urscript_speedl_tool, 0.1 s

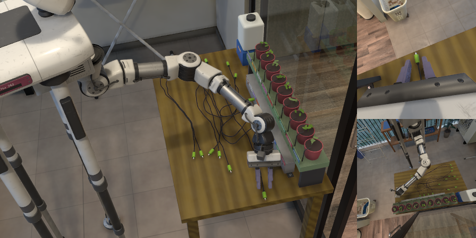R 181 1289 891, -2 82 -57, -100 -1 1, 29. Base. Camera 1335, -7 72 69, 100 10 0

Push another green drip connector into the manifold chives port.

speedl(in_tool([-0.002, -0.001, 0.017, 0.00, 0.00, 0.00]), a=5)
rq_move(189)
set_base([0.000, 0.000, 0.00])
